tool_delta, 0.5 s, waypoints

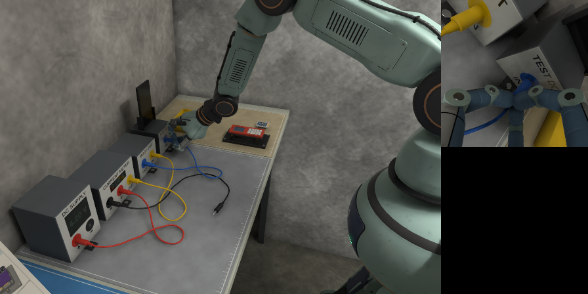R -146 585 939, -65 71 27, 2 -34 94, 1, tips 0 -9 133, 6 3 130, -7 6 134. Base. Camera 625, 0 54 84, 100 0 0

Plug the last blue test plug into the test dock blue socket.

R506504504499502500499t500508495i496499498m510492492 B500500500
